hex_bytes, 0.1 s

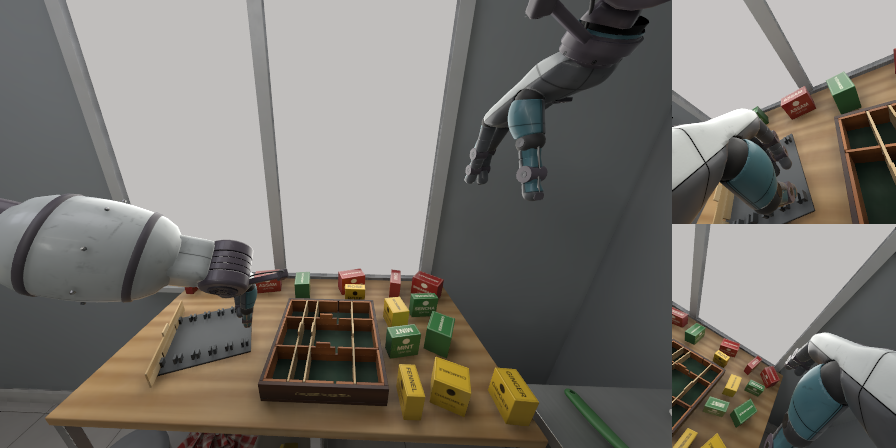R 271 58 374, 0 100 0, 4 0 100, 119, tips 21 -14 152, 30 130 154, 6 130 155. L -238 428 479, -6 100 4, 41 6 -91, 20, tips 22 -37 153, 30 -78 154, 5 -78 155. Base. Head 2 20. Camera 1444, 0 34 94, 100 0 0

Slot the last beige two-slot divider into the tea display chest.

80080080080080080000080080080080080080080080080073B7D080B80181E97DD33800800800800800800800800800800800800800800
